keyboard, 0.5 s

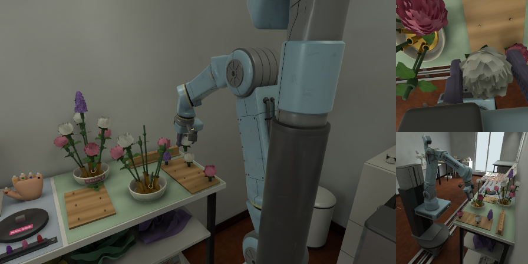R -66 350 832, -20 96 19, 81 5 59, 52. Base. Camera 534, 0 35 94, 100 0 0

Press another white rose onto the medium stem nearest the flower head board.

> a44 r71 s57 j8 x10
